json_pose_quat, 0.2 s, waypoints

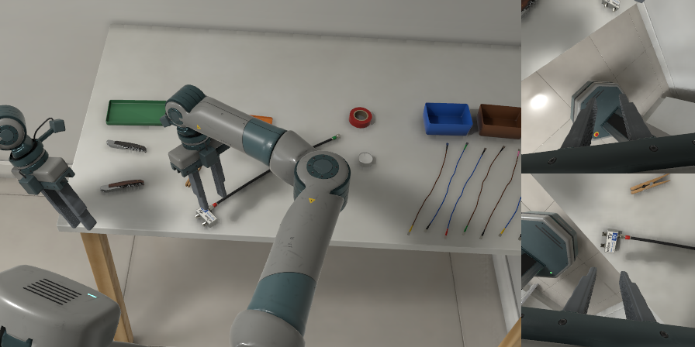R 642 -179 117, -20 -19 -96, 65 -76 1, 42. L 527 91 185, -24 -44 -87, -43 -75 50, 40. Camera -272 -227 1383, 61 -4 -79, -2 -100 4
{"right": {"position": [0.642, -0.179, 0.117], "rotation": [0.055, 0.929, 0.344, -0.128], "gripper": 0.042}, "left": {"position": [0.527, 0.091, 0.185], "rotation": [0.251, 0.934, -0.246, -0.065], "gripper": 0.040}}

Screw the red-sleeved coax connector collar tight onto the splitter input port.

{"right": {"position": [0.642, -0.179, 0.125], "rotation": [0.054, 0.928, 0.344, -0.130]}}
